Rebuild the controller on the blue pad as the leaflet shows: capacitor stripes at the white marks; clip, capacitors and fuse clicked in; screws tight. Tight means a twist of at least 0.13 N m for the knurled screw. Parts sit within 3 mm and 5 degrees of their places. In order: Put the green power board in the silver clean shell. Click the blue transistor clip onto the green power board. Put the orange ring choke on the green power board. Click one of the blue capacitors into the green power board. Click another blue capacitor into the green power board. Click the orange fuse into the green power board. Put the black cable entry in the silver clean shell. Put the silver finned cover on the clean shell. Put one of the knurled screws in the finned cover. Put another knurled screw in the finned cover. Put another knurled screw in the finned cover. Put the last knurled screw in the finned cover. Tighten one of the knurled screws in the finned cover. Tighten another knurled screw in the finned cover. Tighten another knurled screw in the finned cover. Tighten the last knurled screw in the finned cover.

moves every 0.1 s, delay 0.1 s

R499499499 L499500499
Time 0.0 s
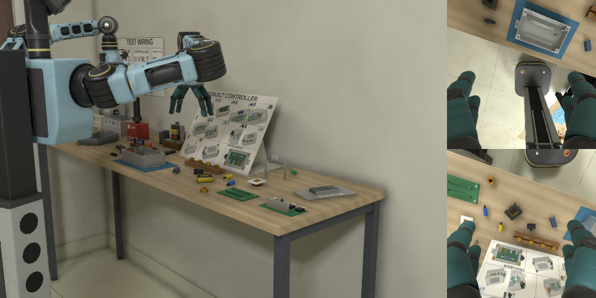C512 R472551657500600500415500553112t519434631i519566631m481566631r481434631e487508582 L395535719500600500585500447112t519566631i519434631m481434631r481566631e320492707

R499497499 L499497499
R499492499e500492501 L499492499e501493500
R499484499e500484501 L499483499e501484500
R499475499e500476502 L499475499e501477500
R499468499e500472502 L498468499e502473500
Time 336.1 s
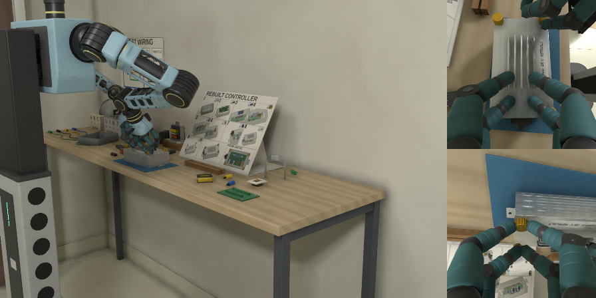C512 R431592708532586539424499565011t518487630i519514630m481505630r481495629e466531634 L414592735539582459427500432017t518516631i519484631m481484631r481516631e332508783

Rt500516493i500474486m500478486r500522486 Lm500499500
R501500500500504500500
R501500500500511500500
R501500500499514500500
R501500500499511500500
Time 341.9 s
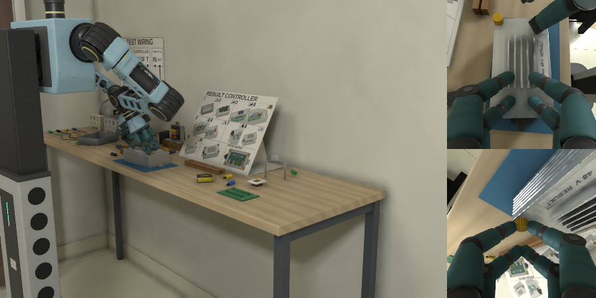C512 R432592706549587495511499599011t518487630i519514630m481505630r481495629e453544649 L414592735540582459427501431017t518516631i519484631m481484631r481516631e332508783

R501500499500508500500e505490511
R501500499499514500500e507484518
R501499499499514500500
hold
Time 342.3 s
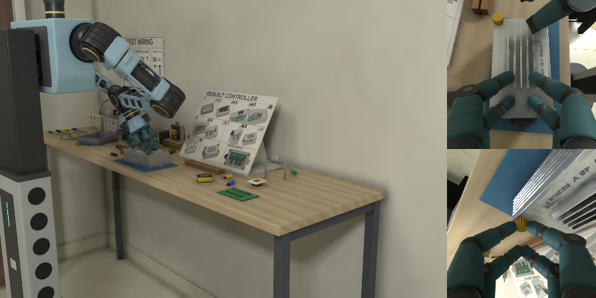C512 R432592705549587490520500598010t518487630i519514630m481505630r481495629e454541652 L414592735539582458427500432017t518516631i519484631m481484631r481516631e332508783

hold
hold
hold
R501500499500508500500e504492507
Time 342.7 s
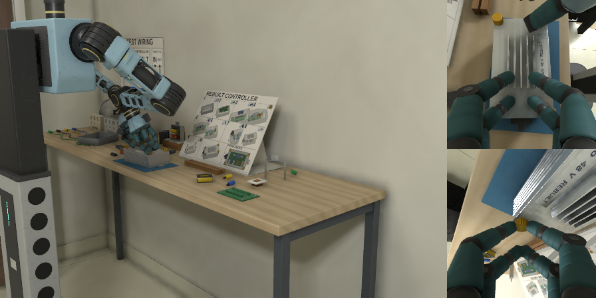C512 R432592705548587488525500597010t518487630i519514630m481505630r481495629e454540654 L414592735539582458427500432017t518516631i519484631m481484631r481516631e332508783

R501500498500514500500e504489512
R501499498500514500500
hold
hold
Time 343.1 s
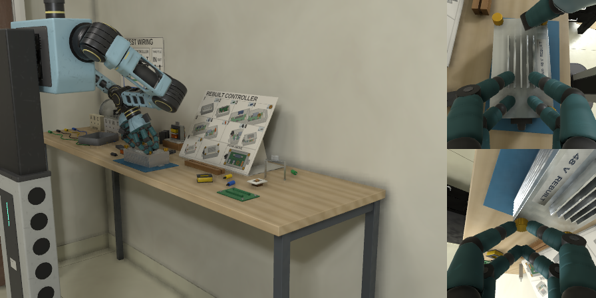C512 R432592705546587482536500593011t518487630i519514630m481505630r481495629e455537656 L414592735539582458427500432017t518516631i519484631m481484631r481516631e332508783

hold
hold
R500500499500508500500e502495505
R500500498500514500500e502492509
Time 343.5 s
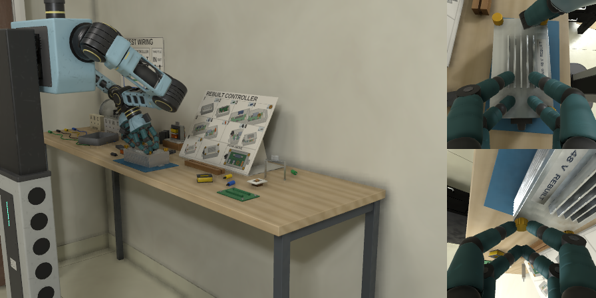C512 R432592705546587481538500592011t518487630i519514630m481505630r481495629e455537657 L414592735539582458427500432017t518516631i519484631m481484631r481516631e332508783

R500499498500514500500
hold
Rt501528484i499459468
hold
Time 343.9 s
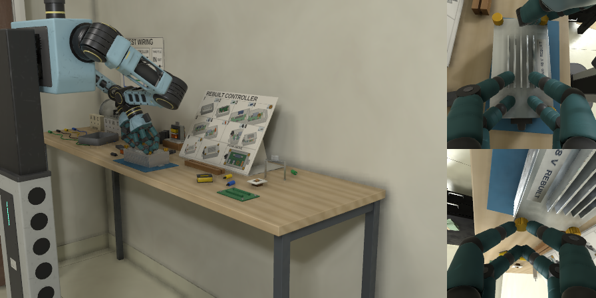C512 R432592704543587475550500587010t518487630i519513630m481505630r481495629e455536659 L414592735539582458427500432017t518516631i519484631m481484631r481516631e332508783

Ri499459468
Ri499459468
R500500499500504500500i499459468e500498502
R500500498500512500500i499459468e500496504 Lr500511504
R500500498500514500500i499459468
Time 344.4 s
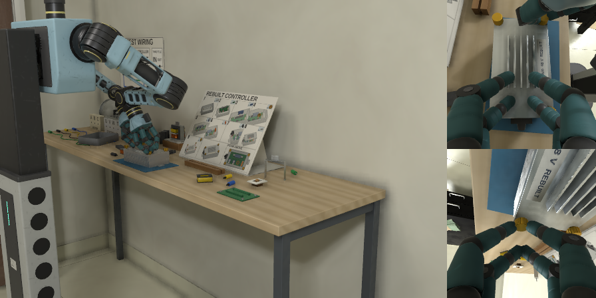C512 R432592704543587475551500586010t518487630i519513630m481505630r481495629e455535659 L414592735539582458427500432017t518516631i519484631m481484631r481516631e332508783

R500499499500511500500i499459468 Lr500511503
Ri498459468
R500500499i498459468
Rt501529483i498459468
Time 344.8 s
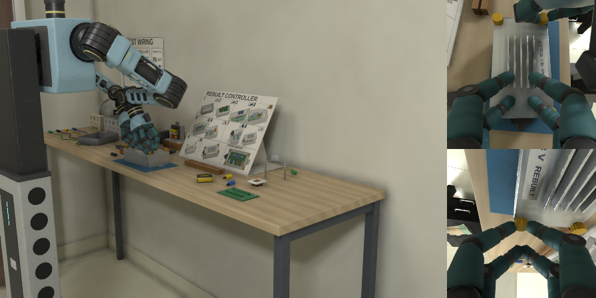C512 R431592704540587470561500579010t518487630i519513630m481505630r481495629e455535660 L414592735539582458427500432017t518516631i519484631m481484631r481516631e332508783

Ri498459468 Lm500499501
Rt501522489i499467479m500470478r500530478
Rt500508497i499487495m500489494r500511494
Rt500499500i500501500m500501500r500499500 Lr500510504
Rt500497500i500503500m500503500r500497500
Rt500495500i500505500m500505500r500495500
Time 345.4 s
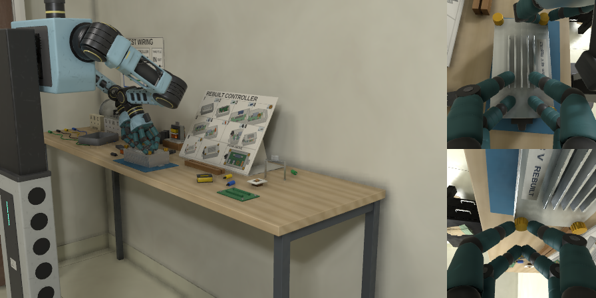C512 R431592704540587469562500579014t518485631i519515630m481507630r481494630e455535660 L414592735540582459427500431017t518516631i519484631m481484631r481517631e332508783

Rt501492500i500509500m500513500r500488501
R500500500t501494500i500509501m500512501r500488501
Rt501498500i500504501m500510501r500490501
Ri500499501r500494501
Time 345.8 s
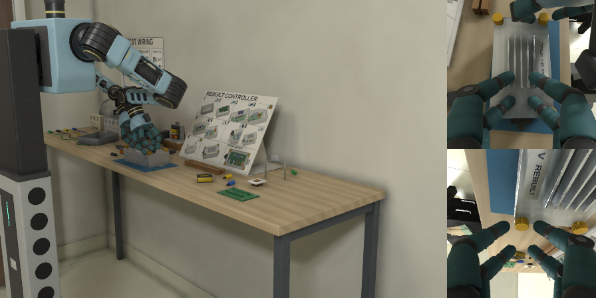C512 R431592704540587469562500579030t519478631i519523631m481517631r481483631e455535660 L414592735540582459427500431017t518516631i519484631m481484631r481516631e332508783

hold
Ri500498500m500502500r500498500 Lm500498501
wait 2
R500499500e503495503
R499499500e503493504 Lr500510504
